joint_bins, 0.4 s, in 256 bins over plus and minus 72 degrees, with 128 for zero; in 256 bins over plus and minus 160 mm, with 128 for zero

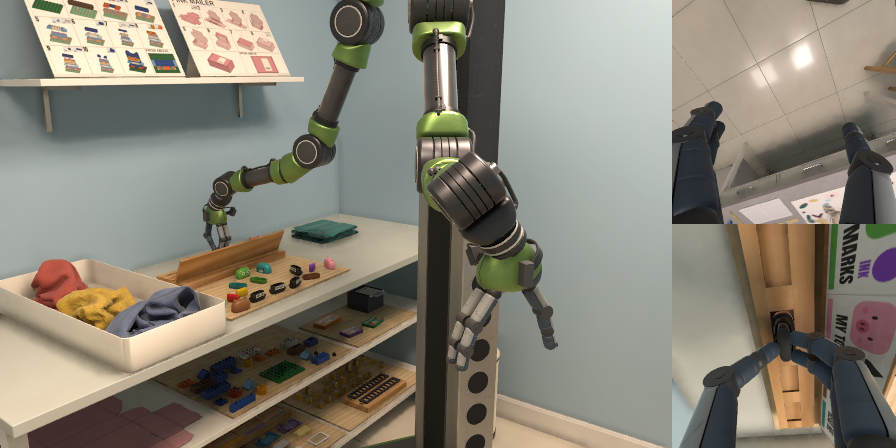R joints 47 16 59 -12 -37 -162, 436 -616 81, 0 0 -100, -53 85 0, 10, tips 0 -13 144, 12 14 146, -12 14 146. L joints 65 32 67 -39 -113 -76, 254 740 271, 0 0 -100, -100 0 0, 126, tips 0 75 145, 12 -74 147, -12 -74 147. Torso joints 815. Base. Camera 732 1392 632, -33 -92 -23, -94 34 -1

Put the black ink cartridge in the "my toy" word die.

128 128 127 128 128 128 0 128 127 129 128 129 128 128 129 128 128 128 128 128 128 128 255 128 128 128 128 128 128 128 128 128 128 128 128 128
